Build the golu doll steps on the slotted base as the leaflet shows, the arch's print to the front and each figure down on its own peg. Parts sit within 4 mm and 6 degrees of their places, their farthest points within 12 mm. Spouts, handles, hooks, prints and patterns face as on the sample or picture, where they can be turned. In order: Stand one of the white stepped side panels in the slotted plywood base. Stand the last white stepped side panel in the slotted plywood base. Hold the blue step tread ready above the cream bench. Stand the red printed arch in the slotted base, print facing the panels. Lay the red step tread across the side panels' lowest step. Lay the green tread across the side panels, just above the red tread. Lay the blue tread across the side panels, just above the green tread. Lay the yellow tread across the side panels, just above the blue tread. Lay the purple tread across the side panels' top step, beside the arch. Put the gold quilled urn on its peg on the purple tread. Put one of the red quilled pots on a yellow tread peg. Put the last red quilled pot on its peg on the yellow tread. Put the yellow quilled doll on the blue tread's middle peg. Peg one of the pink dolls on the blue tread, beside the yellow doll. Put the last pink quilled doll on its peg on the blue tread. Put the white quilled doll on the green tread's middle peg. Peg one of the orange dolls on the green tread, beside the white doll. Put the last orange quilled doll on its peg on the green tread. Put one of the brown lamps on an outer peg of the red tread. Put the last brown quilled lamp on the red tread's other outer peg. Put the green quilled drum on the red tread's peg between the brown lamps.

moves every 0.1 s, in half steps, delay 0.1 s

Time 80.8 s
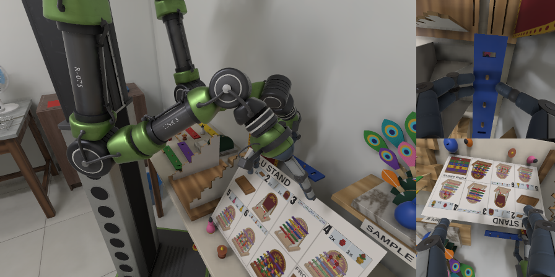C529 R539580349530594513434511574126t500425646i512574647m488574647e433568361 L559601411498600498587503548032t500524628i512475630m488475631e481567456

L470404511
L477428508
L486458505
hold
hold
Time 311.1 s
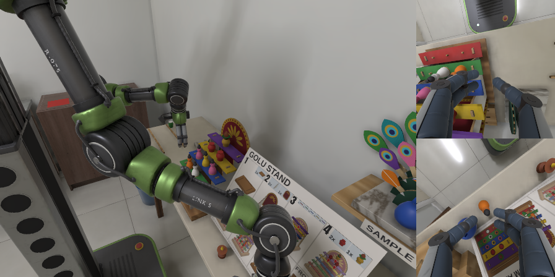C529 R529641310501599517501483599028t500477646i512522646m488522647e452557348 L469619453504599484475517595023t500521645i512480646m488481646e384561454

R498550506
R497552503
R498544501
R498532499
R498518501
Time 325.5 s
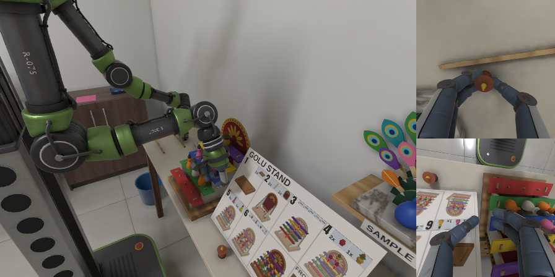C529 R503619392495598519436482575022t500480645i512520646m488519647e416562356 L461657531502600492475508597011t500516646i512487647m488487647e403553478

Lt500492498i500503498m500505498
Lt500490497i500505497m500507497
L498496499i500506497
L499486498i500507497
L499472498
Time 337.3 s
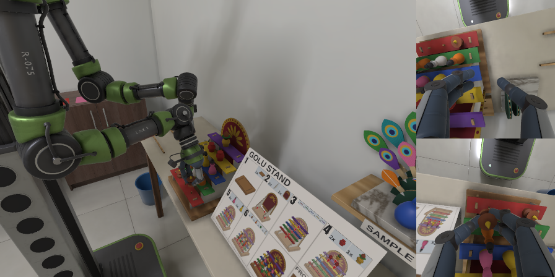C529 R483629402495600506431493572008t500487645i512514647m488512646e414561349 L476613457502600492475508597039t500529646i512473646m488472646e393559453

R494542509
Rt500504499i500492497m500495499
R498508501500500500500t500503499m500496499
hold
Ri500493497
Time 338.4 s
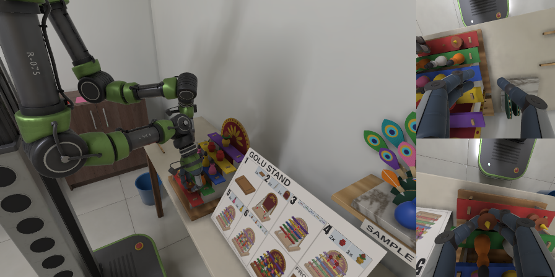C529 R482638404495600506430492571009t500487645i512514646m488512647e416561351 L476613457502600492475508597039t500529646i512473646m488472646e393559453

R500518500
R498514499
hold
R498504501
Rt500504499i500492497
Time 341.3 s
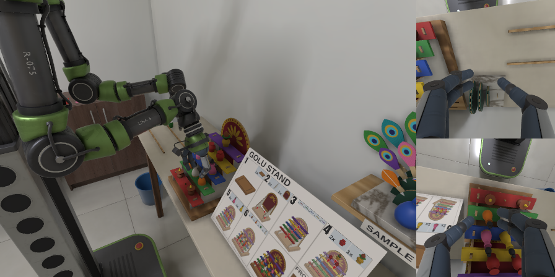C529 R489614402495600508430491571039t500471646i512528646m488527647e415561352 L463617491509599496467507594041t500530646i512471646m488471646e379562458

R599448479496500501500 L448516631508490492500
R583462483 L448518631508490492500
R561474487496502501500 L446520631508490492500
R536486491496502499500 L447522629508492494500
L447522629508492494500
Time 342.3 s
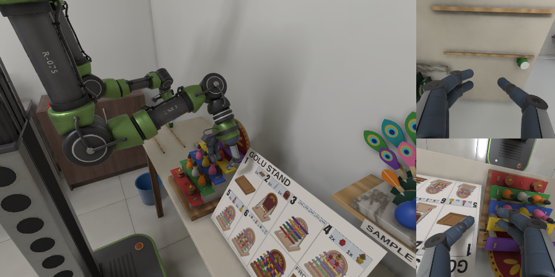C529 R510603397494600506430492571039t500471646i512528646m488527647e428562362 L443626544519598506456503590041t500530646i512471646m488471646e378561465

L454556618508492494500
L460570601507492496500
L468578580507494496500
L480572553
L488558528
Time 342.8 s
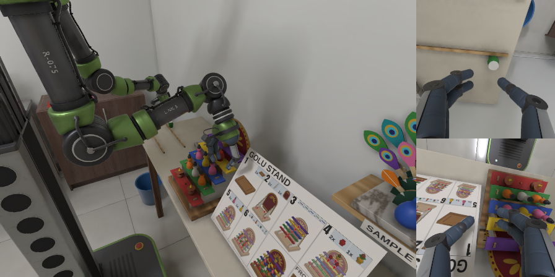C529 R510603397495600505430492571039t500471646i512528646m488527647e428562362 L434638567522597511451501587041t500530646i512471646m488471646e384559477

L495534509
hold
L499504498
hold
hold
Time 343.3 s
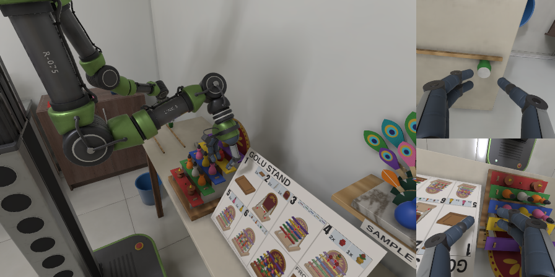C529 R510603397495600505430492571039t500471646i512528646m488527647e428562362 L433646571523597513451500587041t500530646i512471646m488471646e386557482

hold
L502508499
L505518497
L505530495
L505534497
L501534496
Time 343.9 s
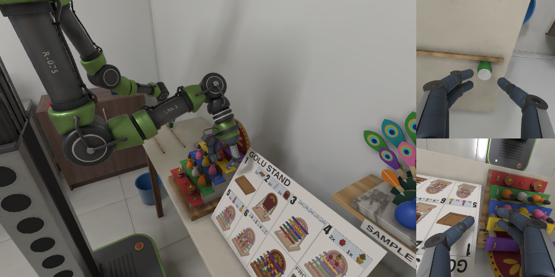C529 R510603397495600505430492571039t500471646i512528646m488527647e428562362 L434649571523596513451500587041t500530646i512471646m488471646e387556483

L501528498
hold
L499508498
hold
hold
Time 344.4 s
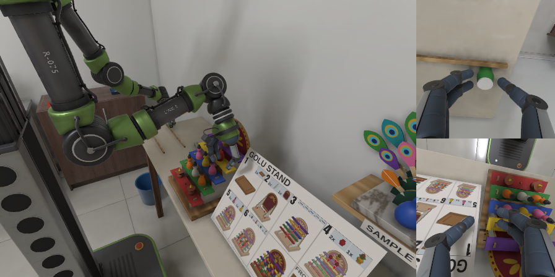C529 R510603397495600505430492571039t500471646i512528646m488527647e428562362 L434654570523597513451500587041t500530646i512471646m488471646e390555486

hold
Lt500496500i500503500m500503500
Lt500495500i500504500m500504500
Lt500495500i500504500m500504500
Lt500495500i500504500m500504500
Lt500495500i500504500m500504500
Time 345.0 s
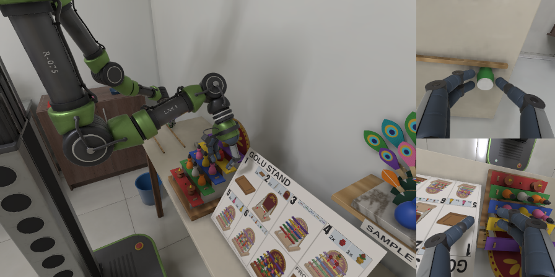C529 R510603397495600505430492571039t500471646i512528646m488527647e428562362 L434654570523597513451500587034t500525646i512474646m488475646e390555486

Lt500495500i500504500m500504500
Lt500495500i500504500m500504500
Lt500495500i500504500m500504500
Lt500500499i500499500m500504500
L499498498t500501500m500504501
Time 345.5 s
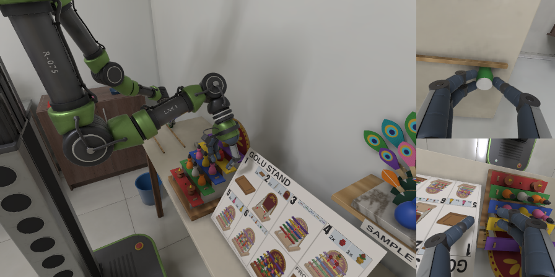C529 R510603397495600505430492571039t500471646i512528646m488527647e428562362 L434654570523597513451500587023t500520646i512478647m488480646e390555486

Lm500504501
Lt500497500i500502500m500500499
Lt500494498i500504499m500502498
hold
R499498496 L499496498t500495498i500505499m500503499
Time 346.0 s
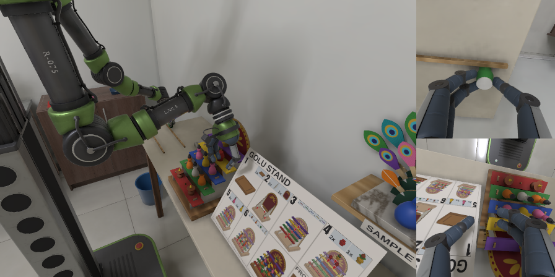C529 R510603397495600505430492571039t500471646i512528646m488527647e428562362 L434654570523597513451500587022t500519646i512477647m488483646e390555486

R505494489 L499484498t500494498i500507498m500504499
R511486476 L499468498
R522476458 L500446494t500493498i500508498m500505499
R531466440 L502428484
R538460427 L508414456500504500500
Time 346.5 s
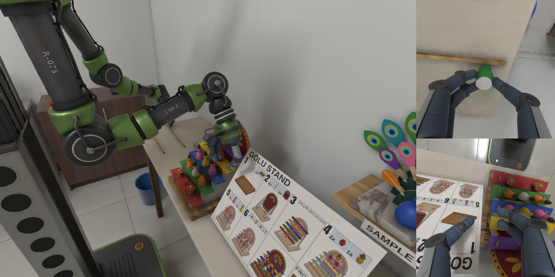C529 R511601394495600505430492571039t500471646i512528646m488527647e428562362 L434651570523597513451500587020t500518645i512477646m488484646e388556484

R541456424 L514412425500506500500i500508498
R534462435 L522420396500508500500t500491497i500509497m500505498
R526472451 L526432379498510499500i500510497m500506498
R514484473 L527444367498510499500t500490496
R506492487 L529452363498512499500
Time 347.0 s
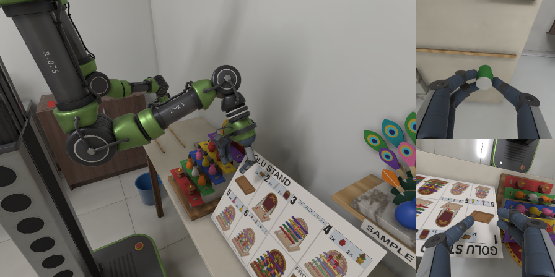C529 R519594381494600506430492571039t500471646i512528646m488527647e432562362 L437634556523597512454500589019t500518645i512478646m488485646e379561468

L529458361500512500500
L529464361500512500500
L531468361498512499500
L531470359498512499500
L531472359498512499500
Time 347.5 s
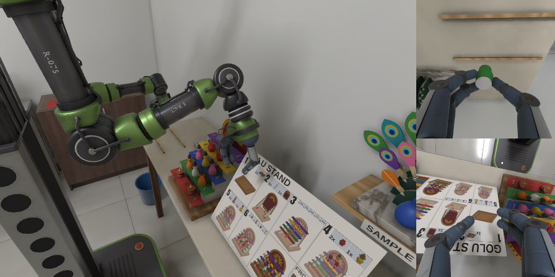C529 R520593380495600506430492571039t500471646i512528646m488527647e432562362 L444626528524597511461499592019t500517645i512478646m488485646e368562455

L532476357498512499500
L532478357498512499500
L532480357498512499500
L534482358498512499500
L536486358498512499500
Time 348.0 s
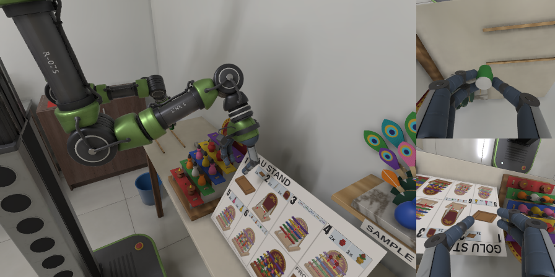C529 R520593380495600505430492571039t500471646i512528646m488527647e432562362 L450621499524597508469500595019t500517645i512478646m488485646e360562453

L536488358498512499500
L536490358498512499500
L536492357498512499500
L538494357498512499500
L540498358498512499500
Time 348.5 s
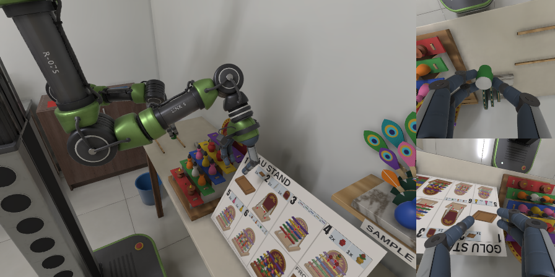C529 R520593380495600505430492571039t500471646i512528646m488527647e432562362 L457618471525597506477500597019t500517645i512478646m488485646e361562456

L542500358498512499500
L542506358500512500500i500511497m500505499
L542512358500512500500
L544522361498512499500
L545530365498512499500
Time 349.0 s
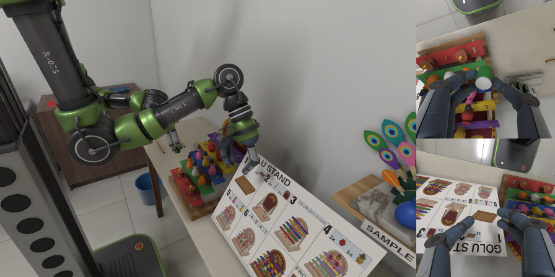C529 R520593380495600505430492571039t500471646i512528646m488527647e432562362 L466619442526597505485499599019t500517645i512478646m488484646e374562454

R498498499 L542548381498510499500t500492497
L537560400498508499500
L524564432498506499500
L512556462
L502536484
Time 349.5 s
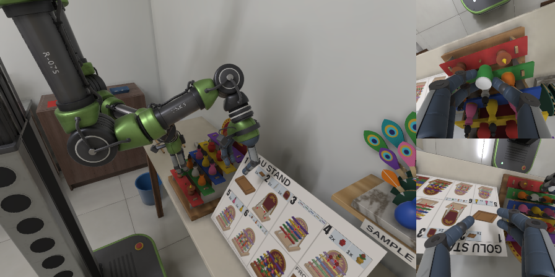C529 R520593379495600506430492571039t500471646i512528646m488527647e432562362 L475628419526597503491500600019t500518645i512478646m488485646e389559444

L499518496
hold
hold
hold
L499508502
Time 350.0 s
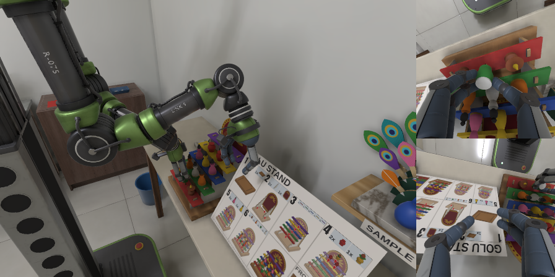C529 R520593379495600506430492571039t500471646i512528646m488527647e432562362 L475633417526597502492500600019t500518645i512478646m488485646e391559442

L499516504
L499522504
L498522501
L498520501
L498518499i500512496
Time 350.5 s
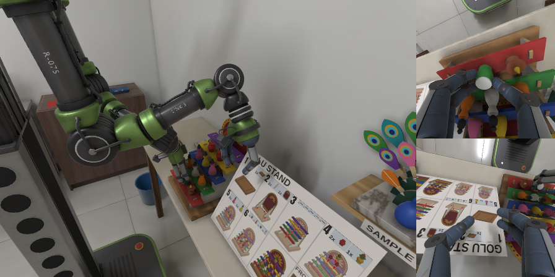C529 R520593379494600506430492571039t500471646i512528646m488527647e432562362 L475636417526597502492500600019t500518645i512478646m488485646e391559442

hold
hold
hold
hold
Lt500495499i500506498m500502499
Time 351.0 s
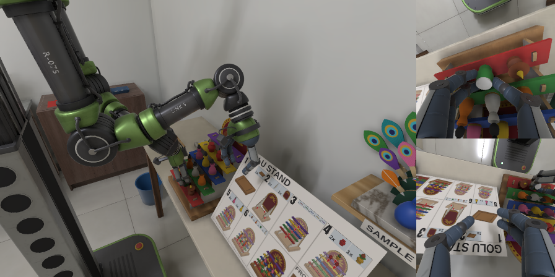C529 R520593379495600506430492571039t500471646i512528646m488527647e432562362 L476638417526596502492500600019t500518645i512478646m488485646e392558442

Lt500499500i500500501m500499500
Lt500501500i500498500m500498500
Lt500503500i500497500m500497500
Lt500504500i500496500m500496500
Lt500506500i500494500m500491500
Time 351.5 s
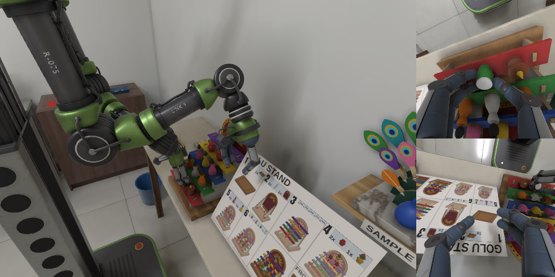C529 R520593379494600506430492571039t500471646i512528646m488527647e432562362 L475639417526597502492500600023t500520645i512476646m488483646e392558442

Lt500505500i500496500
Lt500504500i500501500
Li500502500m500497500
Lt500502500
L498492501t500502500
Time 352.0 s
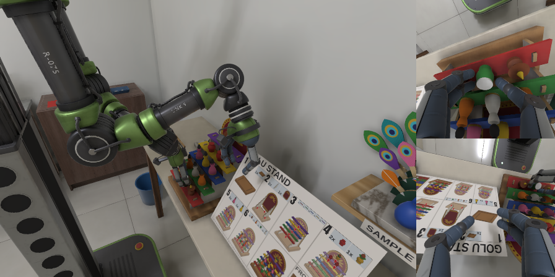C529 R520593379495600506430492571039t500471646i512528646m488527647e432562362 L475639417526597502492500600035t500526645i512473646m488474646e392558442

L498478501
L497456503t500502501
L495430503t500502501
L487414509
L471408515498500499500
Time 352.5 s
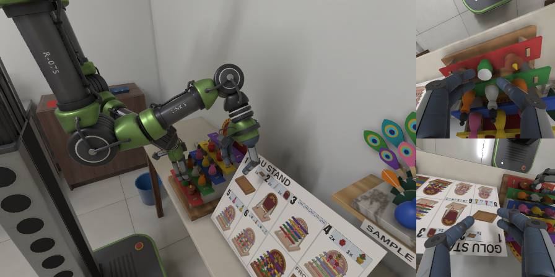C529 R520593379494600506430492571039t500471646i512528646m488527647e432562362 L475631417526596502492500600038t500529646i512473646m488474646e390559443

L450420526t500499499
L425442532498502499500
L406472535t500499500
L394498534502500501500
L402512527
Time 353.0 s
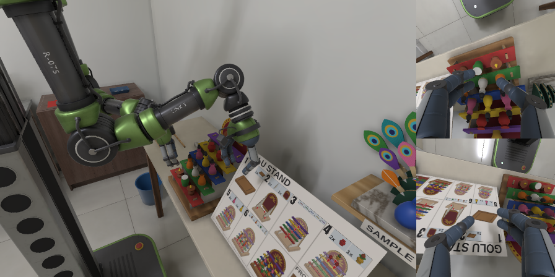C529 R520593379494600506430492571039t500471646i512528646m488527647e432562362 L463619423526596501493501600037t500528645i512473646m488474646e379562450

L422516521
L449512513
L471508507
hold
hold
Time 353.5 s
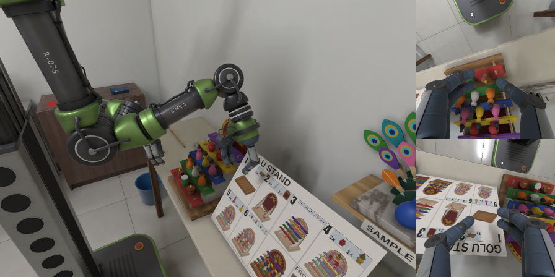C529 R520593379495600506430492571039t500471646i512528646m488527647e432562362 L451621426526596502492500600037t500528646i512473646m488474646e367562457

hold
hold
hold
hold
hold
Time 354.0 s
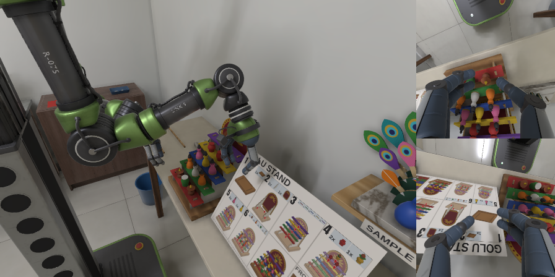C529 R520593379495600506430492571039t500471646i512528646m488527647e432562362 L450621426526597502492500600037t500528646i512473646m488474646e367562458

hold
hold
hold
hold
hold
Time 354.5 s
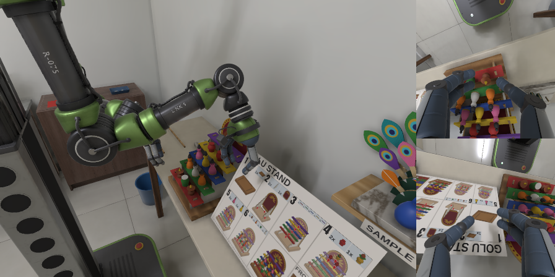C529 R520593379495600506430492571039t500471646i512528646m488527647e432562362 L450621426526597502492500600037t500528646i512473646m488474646e367562457

done
